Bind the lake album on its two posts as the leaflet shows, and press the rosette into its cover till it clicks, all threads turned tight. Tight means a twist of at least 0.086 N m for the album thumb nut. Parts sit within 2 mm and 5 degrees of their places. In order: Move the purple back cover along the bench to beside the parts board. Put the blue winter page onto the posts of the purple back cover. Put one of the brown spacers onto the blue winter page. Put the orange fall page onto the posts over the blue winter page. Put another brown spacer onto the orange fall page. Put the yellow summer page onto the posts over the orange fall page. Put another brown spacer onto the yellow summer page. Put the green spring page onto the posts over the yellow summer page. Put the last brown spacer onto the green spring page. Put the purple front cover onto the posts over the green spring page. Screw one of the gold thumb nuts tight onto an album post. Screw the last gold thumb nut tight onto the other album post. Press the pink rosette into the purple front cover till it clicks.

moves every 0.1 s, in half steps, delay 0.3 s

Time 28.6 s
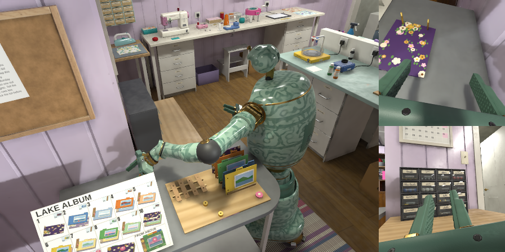C536 R540716593411455498505485599025e654729624 L409719455419554477472500596092e505660426

L468508464500500504500
L454510448500500504500
L447510439499500506500
L444510433497500508500
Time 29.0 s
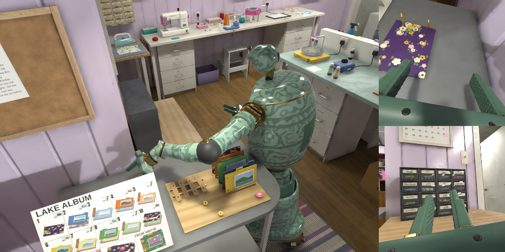C536 R540716593411454498505485599025e654729624 L407719453419553476472500596092e504661426

L442512430497500508500
L440512432499500508500
L443512437499500506500
L453508444497500506500
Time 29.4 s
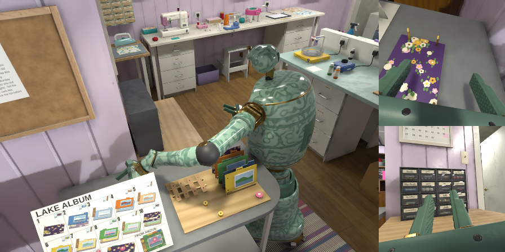C536 R540716593411455498505485599025e654729624 L396721439417550476472500596092e502666428

L461506455497500506500
L477504475
hold
hold
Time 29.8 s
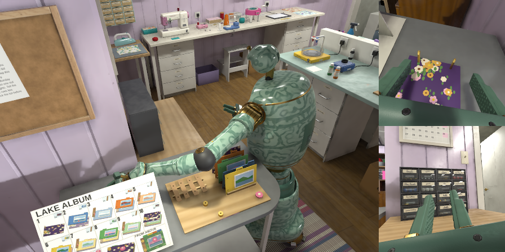C536 R540716593411455498505485599025e654729624 L385723426415546475472500596092e499676431

hold
L492508497
L484516496
L476522495
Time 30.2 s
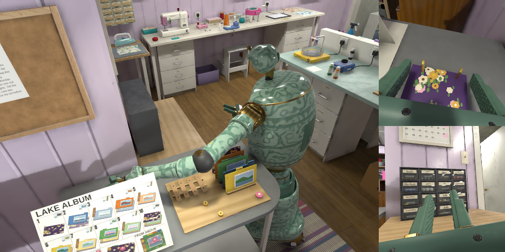C536 R540716593411455498505485599025e654729624 L383723424415545475472500596092e499677432

L474524495
L476522495
L480518496500500502500
L484514498
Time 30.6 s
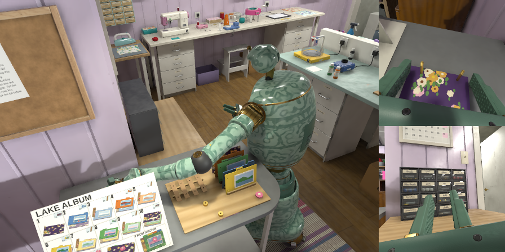C536 R540716593411455498505485599025e654729624 L379727423415546475472500596092e495684437

L488510499
L494506497
L498504500
L500502498
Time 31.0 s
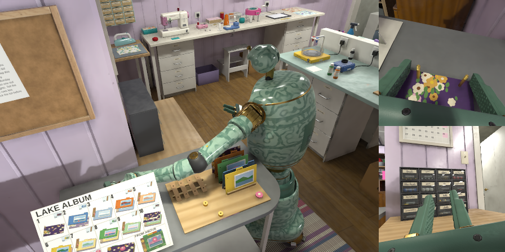C536 R540716593411455498505485599025e654729624 L375730423414545475472500596092e492688443

hold
hold
L500502500500500500478
hold
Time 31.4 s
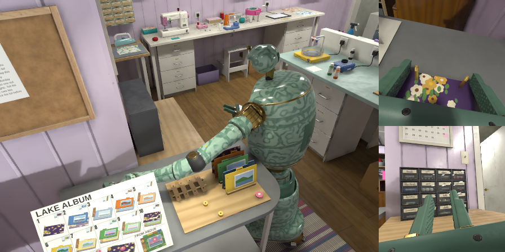C536 R540716593411455498505485599025e654729624 L375731422414545475472500596092e491689444

L500502500
hold
hold
hold
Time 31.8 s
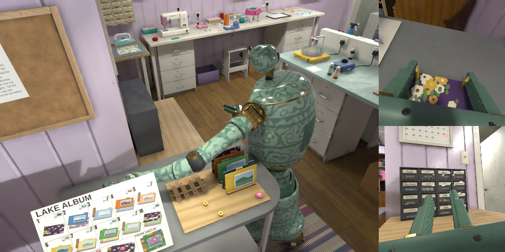C536 R540716593411455498505485599025e654729624 L375731422414545475472500596074e491689444

L504494502
L507488507
L516486516500496500500
L525486529
L537488545500494500500
L545492556502492500500
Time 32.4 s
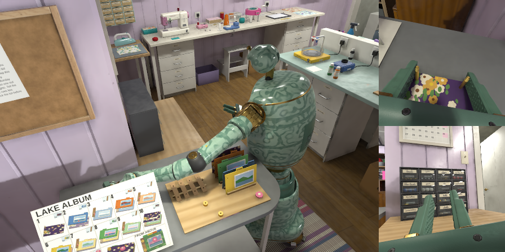C536 R540716593411455498505485599025e654729624 L375729423414545475472500596074e493687441

L551496563500490500500
L555498563500490498500
L559500560500488498500
L564502556500488498500
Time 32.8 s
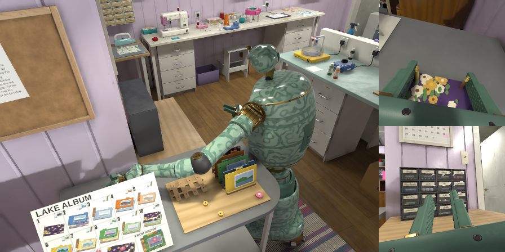C536 R540716593411454498505485599025e654729624 L383726434415544470467500594074e498681434

L568506553500488498500
L569508549500488498500
L569510547500488500500
L566510540500488500500
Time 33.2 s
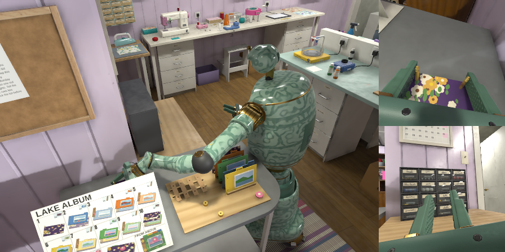C536 R540716593411454498505485599025e654729624 L396726447418545464459500591074e499677431

L554512533500490498500
L539514525500494498500
L524516515500496498500
L511516505
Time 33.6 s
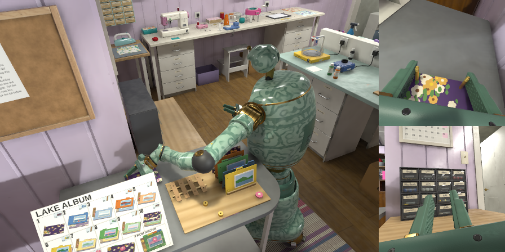C536 R540716593411454498505485599025e654729624 L410727456421545457452499588074e499678431

hold
L502506500
hold
hold
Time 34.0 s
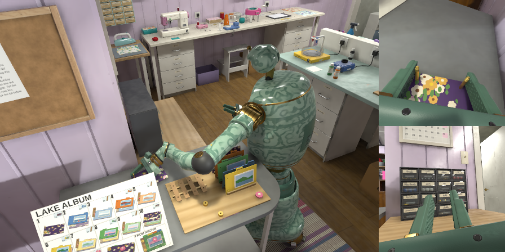C536 R540716593411455498505485599025e654729624 L414730459423545455450500587074e499680432

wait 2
L500504500
L500506500
L502508500
L500502500
hold
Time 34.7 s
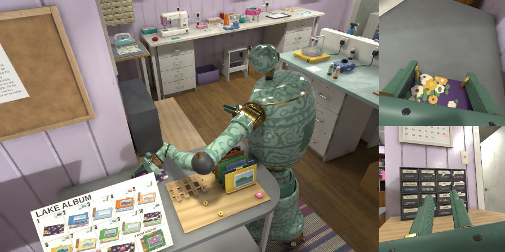C536 R540716593411455498505485599025e654729624 L414731459423545455450500587074e499680432

hold
hold
hold
hold
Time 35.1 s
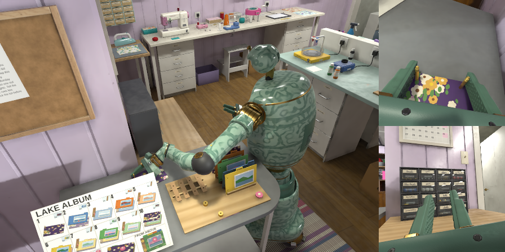C536 R540716593411455498505485599025e654729624 L414731459423545455450500587074e499680432

L502502500500500500518
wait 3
L500502498503500494500
L500502498508500485500
L500504500513500475500
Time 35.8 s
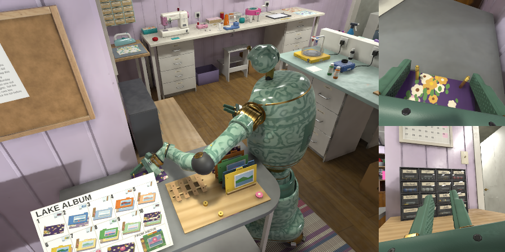C536 R540716593411455498505485599025e654729624 L414731459423545455450500587092e499680432

L500504500518500468500
L502504500523500463500
L504504502523500459500
L502502502523500459500
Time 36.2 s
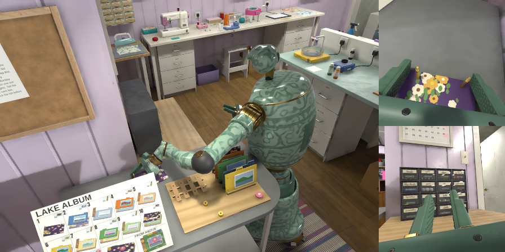C536 R540716593411455498505485599025e654729624 L414731459430558459450500587092e499677431

L504504502523500459500
L504504502523500459500
L504504502523500459500
L504504502523500461500
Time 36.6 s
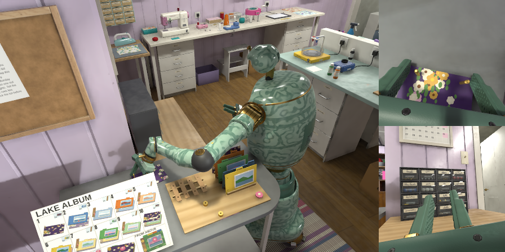C536 R540716593411455498505485599025e654729624 L414732459451582471450500586092e498677432

L506504503523500461500
L505504505521500464500
L505504505518502470500
L504502502511502477500
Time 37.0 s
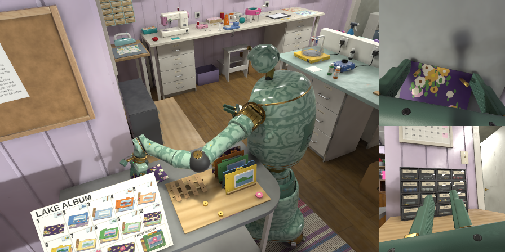C536 R540716593411455498505485599025e654729624 L415732460478597487450500587092e493683440

L502500500506500487500
L502502500503500494479
hold
hold
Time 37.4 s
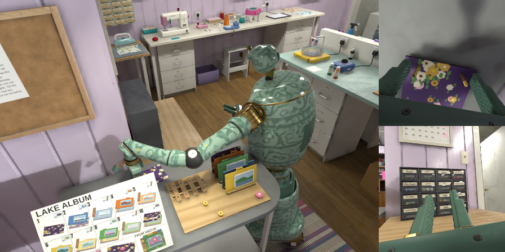C536 R540716593411455498505485599025e654729624 L416733461498600499451500587092e488686448

hold
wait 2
L506494501500498500500
L514488504500494500500
L531484508500492500500
